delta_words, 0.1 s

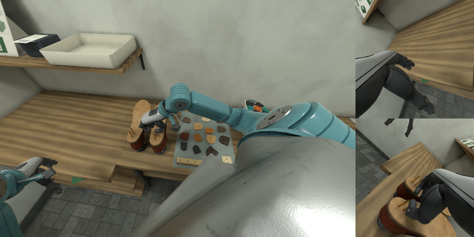R -108 432 296, -5 100 -1, -99 -5 13, 6, tips 17 32 106, 18 62 108, 6 43 74. L -426 441 117, 0 100 0, 67 0 -74, 96, tips 15 12 123, 21 -106 124, 4 -106 125. Base. Head -42 49. Camera 628, 0 76 65, 100 0 0

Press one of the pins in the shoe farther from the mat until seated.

R left 15 up 2 away 4 tipaway 0 close 3t500503500i500497500m500500500 E501500
